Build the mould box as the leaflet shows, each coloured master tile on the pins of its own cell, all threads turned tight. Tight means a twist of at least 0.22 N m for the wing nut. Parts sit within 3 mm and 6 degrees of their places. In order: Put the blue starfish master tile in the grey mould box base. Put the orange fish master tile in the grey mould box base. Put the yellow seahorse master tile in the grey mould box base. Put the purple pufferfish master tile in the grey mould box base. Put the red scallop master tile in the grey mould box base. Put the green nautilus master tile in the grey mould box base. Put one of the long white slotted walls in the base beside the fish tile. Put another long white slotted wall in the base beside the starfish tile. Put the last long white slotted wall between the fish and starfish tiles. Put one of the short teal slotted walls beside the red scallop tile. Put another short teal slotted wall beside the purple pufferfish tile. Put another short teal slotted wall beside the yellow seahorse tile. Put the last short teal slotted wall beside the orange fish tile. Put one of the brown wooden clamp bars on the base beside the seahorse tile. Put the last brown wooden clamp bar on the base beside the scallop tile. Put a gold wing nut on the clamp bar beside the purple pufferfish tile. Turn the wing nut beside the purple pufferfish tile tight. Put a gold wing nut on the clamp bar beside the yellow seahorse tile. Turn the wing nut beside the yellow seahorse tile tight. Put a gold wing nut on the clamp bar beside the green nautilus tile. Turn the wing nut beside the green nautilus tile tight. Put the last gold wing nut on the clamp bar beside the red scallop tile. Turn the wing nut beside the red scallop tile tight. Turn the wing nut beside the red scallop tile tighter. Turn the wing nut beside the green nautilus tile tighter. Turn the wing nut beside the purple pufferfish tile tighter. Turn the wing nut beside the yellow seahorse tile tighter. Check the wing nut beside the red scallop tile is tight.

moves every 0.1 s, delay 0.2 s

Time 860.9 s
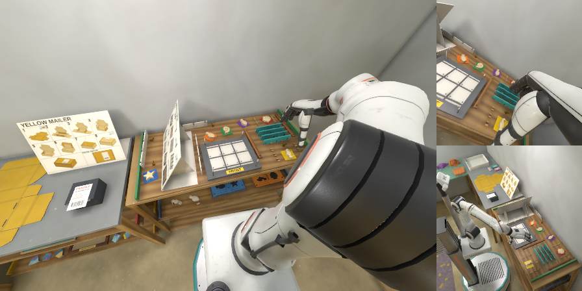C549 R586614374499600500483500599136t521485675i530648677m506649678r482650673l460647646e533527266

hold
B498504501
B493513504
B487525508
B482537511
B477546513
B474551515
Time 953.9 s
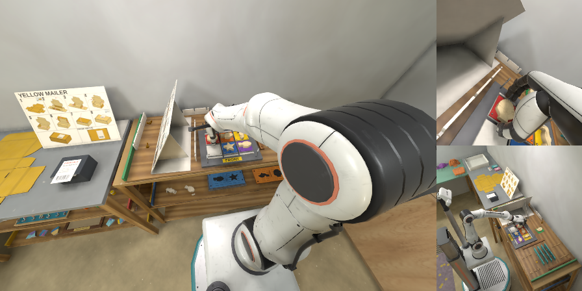C550 R494643393501600507482494598075t521518676i534615678m508614678r486559584l469557577e535527275

Rt500501500r500500503l501500502
R500496500i500497500r500500503l501500502
R500490500r500499502l501500502
R501485500l500499502
R501484499r500499501
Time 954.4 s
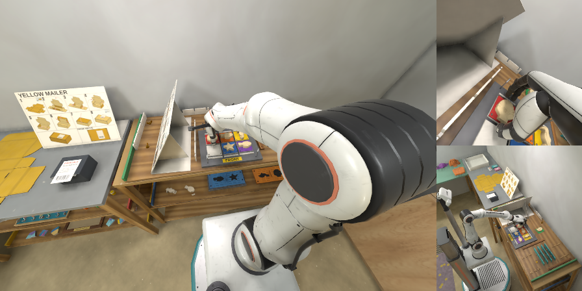C550 R494642393501600507482494598075t521518676i534615678m509614678r486558593l470556583e535527275

R501488500
hold
Rl501500500
R500500499
hold
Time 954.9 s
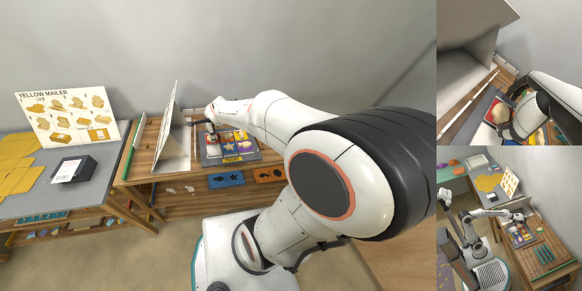C550 R494637393501600507482494598075t521518676i534615678m509614678r486557594l469555584e536526272

R501497501500502500500t500505500i500495500m500495500
R503493505500505500500
R506492511500509500500t500501500i500499500m499500500
R510494517499515500500t500505500i500498500m500498500r500501499l500500499
R513497523499520500500t500501500m500499500r500501500l500501500
R515497529499525500500t500504500m500497500r500500499
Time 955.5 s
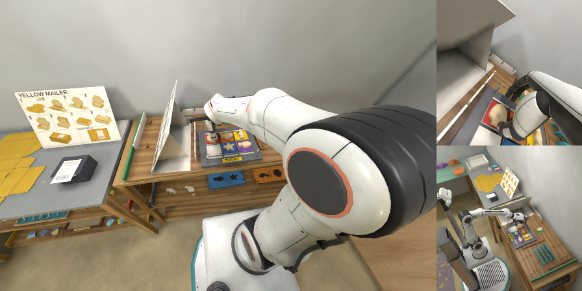C549 R495635396502600506490494599067t521522676i534611678m509610678r486557594l470555584e536526273

R517498533500528500500t500499500m500499500r500500501l500500501
R518499535500531500500m500501500
R519500536500532500500t500499500m500501500
R519499536500531499500
R519499536499531499500
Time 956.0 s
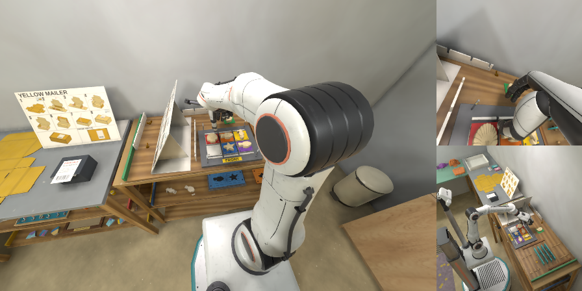C550 R503634411502600503537497593063t521524677i534609678m509609678r486557594l469556585e529529289

R519500535500531500500
R519501535500530500500
R517500532500528500500
R516502529500526500500
R514506524500521501500
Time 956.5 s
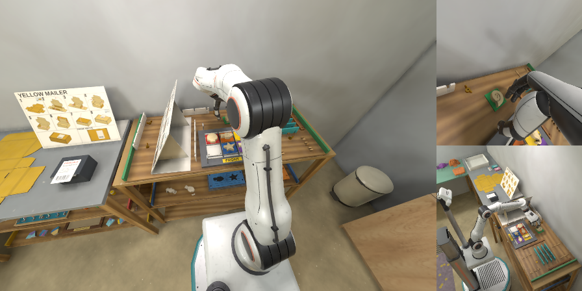C550 R513634431501600500583499556064t521524677i534609678m509609678r486557594l469555585e521540314

R510510517500515501500
R506512509501509500500
R503509504501504499500
hold
hold
